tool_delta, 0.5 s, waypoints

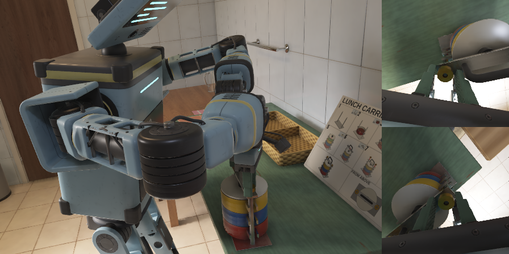R 103 438 671, -2 100 -1, -37 -1 -93, 36. L 86 435 824, 2 100 1, -37 2 -93, 36. Base. Camera 1482, -4 36 93, 99 11 0

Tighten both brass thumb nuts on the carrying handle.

R500500500500500523487 L500500501499500523487 B500500500
